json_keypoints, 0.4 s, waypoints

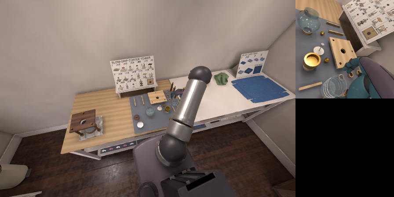R 481 -332 125, 0 1 -100, 74 67 1, 69, tips 15 5 124, 24 88 125, 6 89 125, -10 40 66, -22 39 60. Base. Camera 13 127 919, 57 -19 -80, -32 -95 0
{"arm": {"points": [480.7, -333.0, 245.0, 448.2, -361.7, 124.7, 514.0, -302.6, 125.3], "thumb": [15.3, 5.3, 124.3], "index": [23.7, 88.4, 125.3], "middle": [6.5, 89.2, 125.3], "ring": [-10.0, 40.3, 66.5], "little": [-21.5, 38.9, 59.8]}, "base": [0.0, 0.0, 0.000]}

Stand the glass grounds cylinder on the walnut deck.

{"arm": {"points": [481.3, -332.9, 241.8, 448.8, -362.2, 121.5, 515.0, -302.9, 122.0], "thumb": [15.2, 5.8, 124.3], "index": [23.7, 88.4, 125.2], "middle": [6.6, 89.3, 125.2], "ring": [-10.1, 40.3, 66.5], "little": [-20.8, 38.5, 60.3]}, "base": [-0.1, 0.2, 0.000]}
